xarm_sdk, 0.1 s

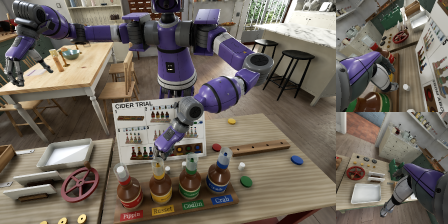R 516 -395 410, 0 0 -100, 100 -6 0, 96, tips 15 -12 123, 21 106 124, 4 106 125, -13 107 122. L 533 124 138, 0 0 -100, -78 63 0, 34, tips 15 -22 124, 24 -72 126, 6 -71 125, -10 -40 66. Base. Camera 871 262 643, -74 -26 -62, -30 95 -4
right.set_servo_cartesian([516.1, -395.0, 409.9, -180.0, 0.2, 86.8])
right.set_gripper_position(850)
right.move_thumb(15.0, -12.0, 123.1)
right.move_index(21.1, 105.7, 124.2)
right.move_middle(4.0, 106.3, 125.3)
right.move_ring(-12.5, 106.7, 121.6)
left.set_servo_cartesian([533.0, 124.4, 137.9, 180.0, 0.0, -128.8])
left.set_gripper_position(303)
left.move_thumb(14.8, -22.2, 124.4)
left.move_index(23.7, -71.5, 125.6)
left.move_middle(6.3, -71.2, 125.2)
left.move_ring(-9.8, -40.4, 65.5)
base.move(0.0, 0.0, 0.0)

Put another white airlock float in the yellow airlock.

right.set_servo_cartesian([516.3, -395.2, 409.3, -179.9, 0.2, 86.8])
right.move_thumb(14.9, -12.0, 123.1)
left.set_servo_cartesian([530.1, 127.9, 94.5, 180.0, 0.0, -128.8])
left.move_thumb(15.0, -22.0, 124.4)
left.move_index(23.7, -70.9, 125.6)
left.move_middle(6.2, -70.6, 125.2)
left.move_ring(-9.9, -40.5, 65.4)
